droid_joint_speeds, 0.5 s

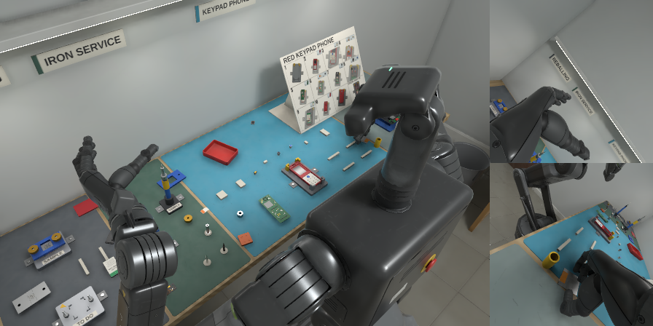R joints 57 58 -51 33 101 -105 -132, 393 -557 798, 0 0 -100, -23 97 0, 23, tips 16 20 106, 17 73 107, 6 43 75, -10 41 66, -22 39 60. L joints 20 55 47 141 68 -74 113, 360 339 1300, 70 -71 7, -72 -70 0, 96, tips 15 12 123, 21 -106 124, 4 -106 125, -13 -107 122, -28 -104 102. Torso joints 276. Base. Camera -148 469 1743, 54 -45 -71, -63 -78 1

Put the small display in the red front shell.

[0.00, 0.00, 0.00, 0.00, 0.00, 0.00, 0.00, 0.85, 0.001, 0.007, -0.004, 0.001, -0.009, -0.003, 0.000, 0.000, -0.004, 0.000, 0.000, -0.004, 0.001, 0.002, -0.002, 0.00, 0.00, 0.00, 0.00, 0.00, 0.00, 0.00, 0.00, 0.000, 0.000, 0.000, 0.000, 0.000, 0.000, 0.000, 0.000, 0.000, 0.000, 0.000, 0.000, 0.000, 0.000, 0.000, 0.000, 0.000, 0.000, 0.000]
